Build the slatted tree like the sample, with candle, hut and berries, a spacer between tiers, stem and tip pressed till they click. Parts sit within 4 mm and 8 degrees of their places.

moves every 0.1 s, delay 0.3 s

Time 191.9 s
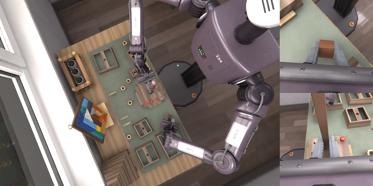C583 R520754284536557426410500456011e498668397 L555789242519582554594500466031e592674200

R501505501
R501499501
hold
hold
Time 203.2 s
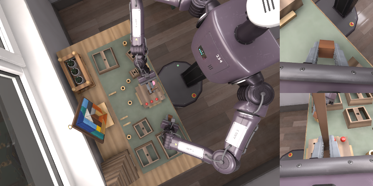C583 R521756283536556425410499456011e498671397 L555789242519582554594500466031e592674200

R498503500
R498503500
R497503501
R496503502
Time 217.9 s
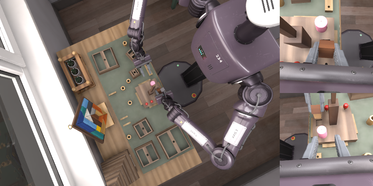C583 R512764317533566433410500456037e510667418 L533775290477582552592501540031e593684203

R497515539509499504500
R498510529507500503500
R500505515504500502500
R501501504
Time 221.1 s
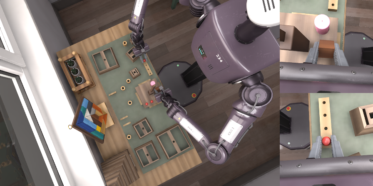C583 R509790345525582449410500456019e514672422 L532783292474582550589501545031e591689206

R501471499 L501500499
R503471497500501500500
R507472486500505500500
R513474473500509500500 L501497500
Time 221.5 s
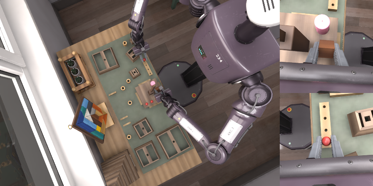C583 R509785345525582449410500456019e516669424 L532783292474582550590500545031e591689206

R516475463500511500500 L502487499
R518476458500513500500 L502477496
R519479456499514500500 L505476484501500501500
R520483456499515500500e480504480 L510481471501500501503
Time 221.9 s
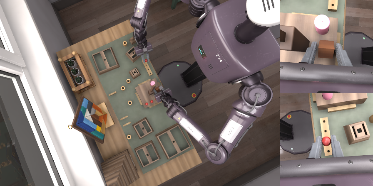C583 R512772338520582447406500465019e521666429 L532782292474583550589500545042e591689205

R521489454500515500500e472507472 L514489461502500501500
R521495454500515500500 L515496455
R521503454500515500500 L515499452502500501500
R519508455500515500500 L515499452e532484493
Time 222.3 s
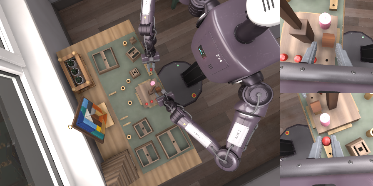C583 R520763318508582443401500486019e516667424 L535773283473582551589501545042e599682201

R519511456500515500500 L515499452502499500500e528484495
R520512457500514500500 L515499453502499501500
R520509457499514501500 L515501453
R519507459499513501500 L515501454501500500500
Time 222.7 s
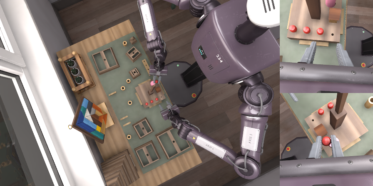C583 R529765298496582443400500508019e503676405 L541773262472580553589501545045e615675196

R514513470500510500500 L515501454502500501500
R508520483500506500500 L515502454
R504523494 L514503454501499500500
R501521500 L513503455502499500500
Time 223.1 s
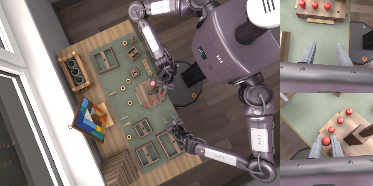C583 R538770279484582445404500528019e500691381 L548773241471578555589501546045e626670196

R500513502 L514504455502500501500
L515504454501500501500e495500499
L515504454501499501500e491500498
L514503456e487502497
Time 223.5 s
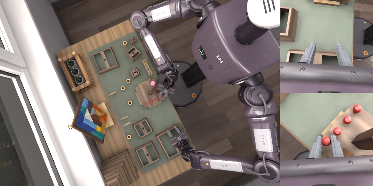C583 R539780276482582446405500532019e502697373 L554774220470576557589500547045e631669196

L511503464501500500500
L508502475501500500500
L505501488
hold
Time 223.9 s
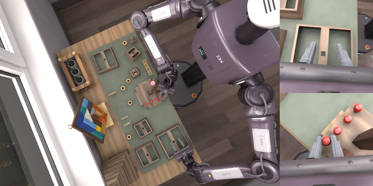C583 R539780276482582446405500531019e502696373 L561776199468575558588501547045e629669196

hold
hold
R501500501500501500500 L500499501
L499499501
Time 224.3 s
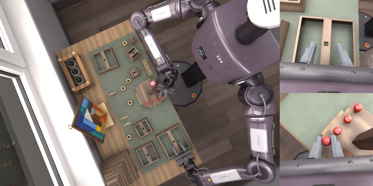C583 R539780276482582446405500531019e502696373 L562777194468574559588500547045e625670196

L499499502
R500499501
hold
hold
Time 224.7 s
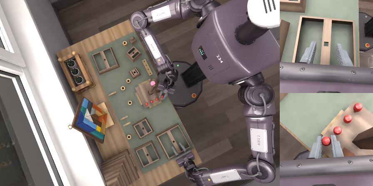C583 R539780276481582446405500532019e502697372 L562777194468574559588500547045e625670196

R501501502 L501507502
R501504503501500499500 L501515503
R501507503 L500519503500499500500
R500509502 L500520502
R501509501 L501518502
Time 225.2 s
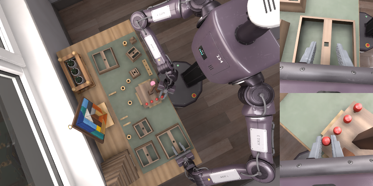C583 R539780276481582446405500532019e502697372 L562777194468574559588500547045e625671196

R501509501 L501514501
L501507501
hold
hold
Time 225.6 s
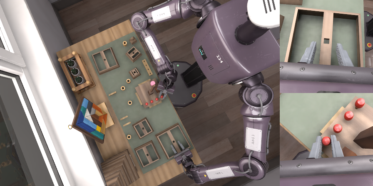C583 R539783277482583447405500532020e503698372 L562786195468574559588500548045e621676197

L501499501499500500460
R500500501 L500499501500500500460
L500499501500500500460
hold
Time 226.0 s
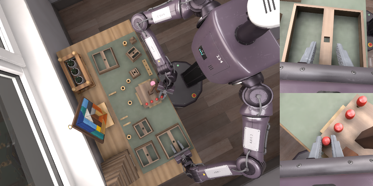C583 R539785276482583447405500532019e503698371 L562789195468574559588500548045e620677197

L501499501500500500466
hold
hold
hold
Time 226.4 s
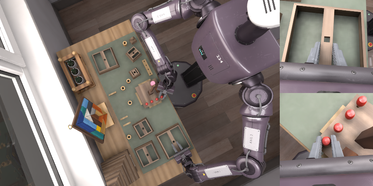C583 R539785276482583447405500532019e503698371 L562789195468574559588500548027e620677197

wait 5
R500500503
hold
hold
R500500502500500500511 L500485502
L499470504
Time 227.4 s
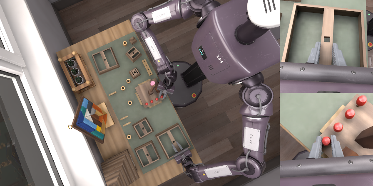C583 R539785277482583446405501532019e503698371 L562789195468574559588500548025e620677197

L496460511
R501499502 L493455519
L490453524500501500500
R501497501 L489453526
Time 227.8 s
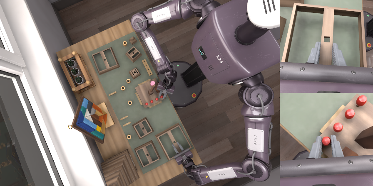C583 R539786277482583446405501532026e503698372 L562781196468574559588500548025e623673196

R500487501 L489454526
R499475502 L489454526
R499468506 L489454527
R496469514499499500517 L489454527501501500500
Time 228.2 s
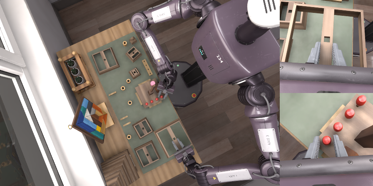C583 R539785277482583447405501532030e503698372 L558764205468575558588500547025e634665197

R490480530499497500500 L489454527
R485492544498496500500 L488454527
R484497551497495501500 L488454527500501501500
R483498552497495501500 L489454527
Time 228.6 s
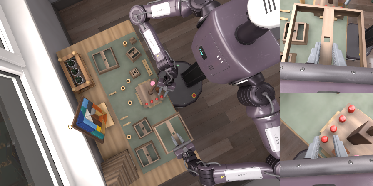C583 R538772281483582446405501531030e501694378 L552741217469574559588500547025e641662199

R483499551498496500500e524479561 L490454526
R483499550498496500500e535482563 L490454526501501500500
R482500550498495501500e539480556 L489454526
R479501550497495501500e537475545 L488455528e485490496
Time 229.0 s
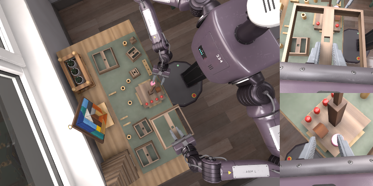C583 R530770303486580442403501524047e503681402 L547721228469575559589501546025e643660199

R477502549497495500500 L486460531500501500500
R475502548498495500500 L484465535
R473503547498495501500 L482475541
R472504545498496500500 L480485545
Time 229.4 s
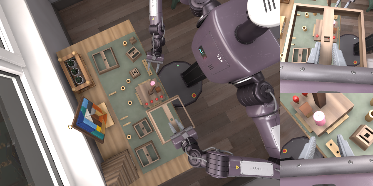C583 R521771325490578438401501517047e519672427 L541702240469574559589500546025e639658198

R470505543498496500500 L479492548
R467505541498495501500 L479497548501501500500e460490499
R465506539498495500500 L479499548
R464506537498495500500 L480500545
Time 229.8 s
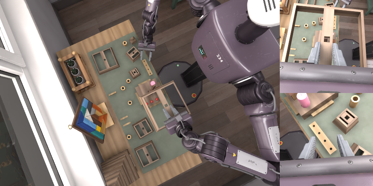C583 R508772345494576435401501510047e532664437 L532692258470575559589500545025e627653196

R463507536498495501500 L485505535500500501500
R462507535498495501500 L491510521
R463507533498496500500 L497507509
R464506531498496500500
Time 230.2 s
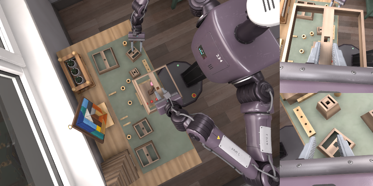C583 R492775362499574432400501502047e533663437 L523693278471575560590500544025e609649196

R470505526498496501500
R478504519499497501500
R488502511
hold
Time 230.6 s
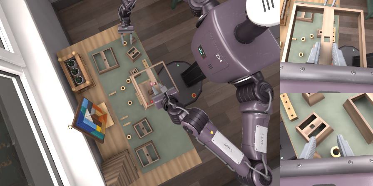C583 R475778376504571430400501495047e526667433 L521695282470575560590500544025e603650197

hold
hold
hold
hold
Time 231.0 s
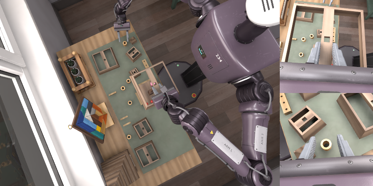C583 R470779380505571429400500493047e522669430 L521695282470575560590500544025e603650197

R501499499 L502500499
R502499498 L502500498
hold
hold
R501499500 L502499499
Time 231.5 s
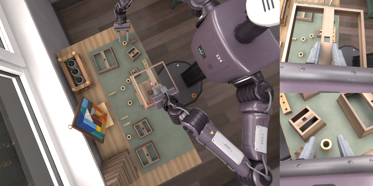C583 R470779380505571429400500494047e522669430 L521695282470575560590500544025e603650197

hold
R502503499 L502505500
R502510499 L501515500
R502517499e489510490 L501520500
R502522499e487513487 L501518500
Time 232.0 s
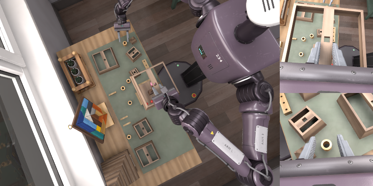C583 R471779380505571429400500494047e522669430 L521695282470575560590500544025e604650197

R501520499 L502519500
R502517500 L502524500e498505500
R502511500500500500460 L502531499
R502504500500500500460 L501538499
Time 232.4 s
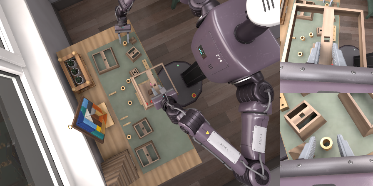C583 R471787380505571429400500493047e519673426 L521703282470575560590500544025e603653196

R501500500500500500460 L502543500
L502545499
L502545499
R501499499500500501468 L501544499e492517503
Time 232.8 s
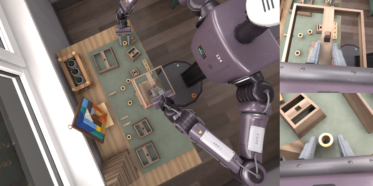C583 R471792380505570429400500493047e517677424 L521717282470575560590500544025e602658196

L501544500e490515504
L502544500
L502543499
L502540499
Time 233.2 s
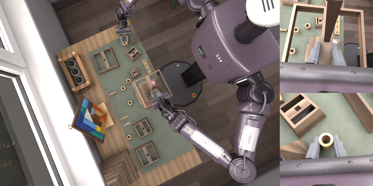C583 R471792380505570429400500493028e517677424 L521737282470575560590500544025e600666197

L502532499
L501522500
L501512500500500500511
L501504500
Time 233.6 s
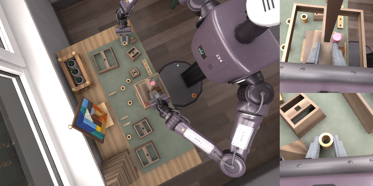C583 R471792380505570429400500493028e517677424 L521756282470575560590500544025e597674199

hold
hold
hold
hold
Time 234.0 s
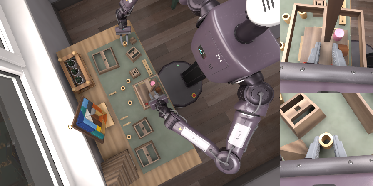C583 R471792380505570429400500493028e517677424 L521763282471575560590500544025e596677200

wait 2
R502485499 L504492493
R503471496500499500500 L508483487
R509463487500497500500 L511478481e517483492
R514461476500494500500 L513478475
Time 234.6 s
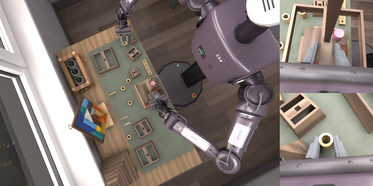C583 R471792380505570429400500493028e517677424 L521763282470575560590500544036e596677200

R517461469500492500500 L515482469
R518462465500491499500 L516489466
R518463465500491499500 L513497470
R518464465500492500500 L510502478
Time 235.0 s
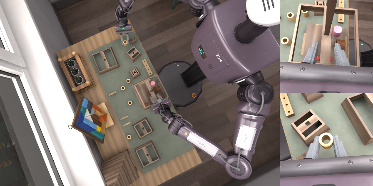C583 R474778374507571430401499489028e522667430 L525755274470575560590500544036e604671197

R518464465499492500500 L506502489
R519463466499492500500 L503501496
R519463466500491500500
R518464466500491500500
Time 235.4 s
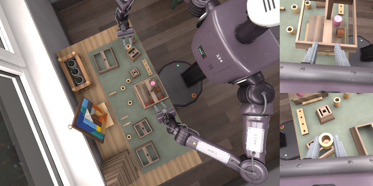C583 R482762359516571431403500477028e526663433 L530753262470574560590500544036e615668195

R518464465500492499500
R519464465500492499500
R519463466500492500500
R519463466500492500500
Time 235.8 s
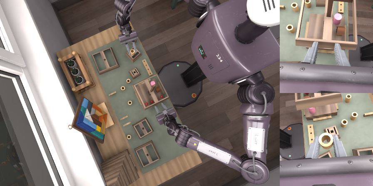C583 R489746344525571434407499464028e526662434 L531753261470575560590500544036e615668195

R519464466500491500500
R518464466499491500500
R518463466499492500500e479488481
R519464466500492500500e478485477
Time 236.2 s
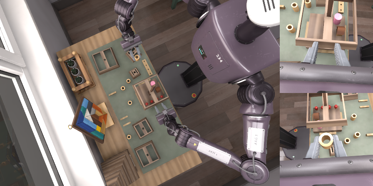C583 R496732331532571437411500455028e521660430 L531753261470575560590500544036e615668195

R519464466500492500500
R518464467500492499500
R518463466500492500500
R519466466500492500500
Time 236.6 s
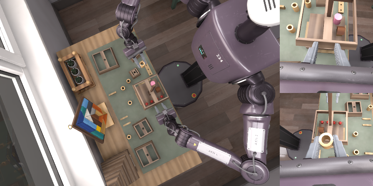C583 R505714314541571442419500442028e513655422 L531753261470575560590500544036e615668195

R520474462499491500500
R521485461499492500500
R517498468499494500500
R511508480500496500500
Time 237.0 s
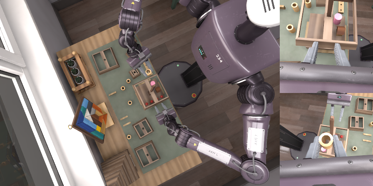C583 R513699299548571449426500432028e504649409 L531753261470575560590500544036e615668195

R506507492
R502502500499500500500
hold
hold
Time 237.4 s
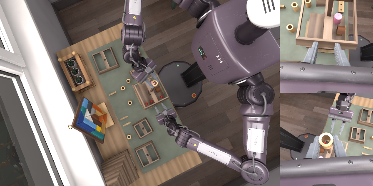C583 R520697284553571454434500425028e497647394 L531753260470574560590500544036e616668195

hold
hold
L500499501
R501500502 L500499502
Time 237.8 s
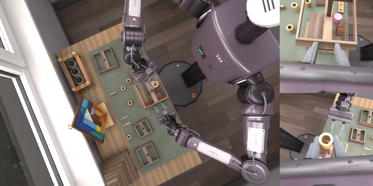C583 R520698284553571453434500425028e497648394 L531753261470574560590500544036e616668195

hold
hold
hold
R500501501
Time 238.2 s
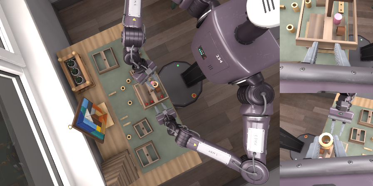C583 R520698284553571453434500425028e497648394 L530753261470574560590500544036e615668195

R500503501
R501507501e500498498
R501511501e499501498
R501517501e498506498
